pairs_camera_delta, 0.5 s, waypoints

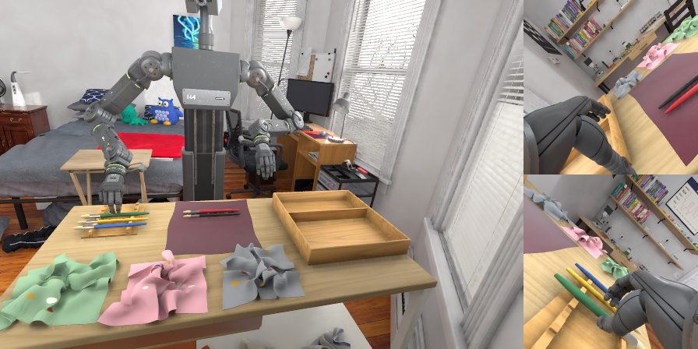R -469 114 849, 0 100 8, 27 8 -96, 23, tips 13 21 105, 20 57 105, 5 57 105, -9 34 55, -18 33 50. L -1 -6 1022, -1 99 13, -26 -12 96, 81, tips 13 10 103, 18 -89 104, 3 -90 105, -11 -90 102, -24 -88 86. Base. Camera 499, 8 -93 -37

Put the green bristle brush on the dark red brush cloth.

R: position x=-4 y=+11 z=+4 rotation rx=+0.0 ry=+0.0 rz=+0.1 grip=-1 thumb thumb_x=+0 thumb_y=+1 thumb_z=-1 index index_x=+0 index_y=+0 index_z=+0 middle middle_x=+0 middle_y=+0 middle_z=+0 little little_x=+0 little_y=+0 little_z=+0 | L: position x=+0 y=+0 z=+0 rotation rx=+0.0 ry=+0.0 rz=+0.1 | base forward=+0 left=+0 turn_left=+0.0
